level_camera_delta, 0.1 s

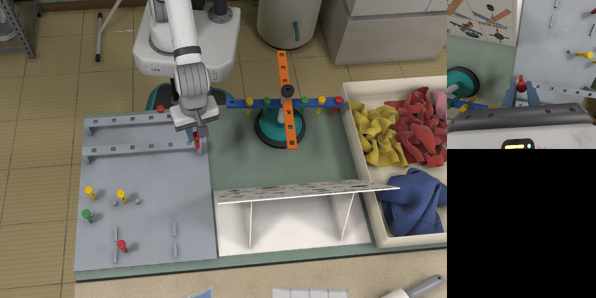R -62 1011 630, 0 100 -1, -94 0 -35, 21. Camera 1208, 1 87 50, 100 -1 0

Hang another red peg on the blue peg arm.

R533489539500521500479
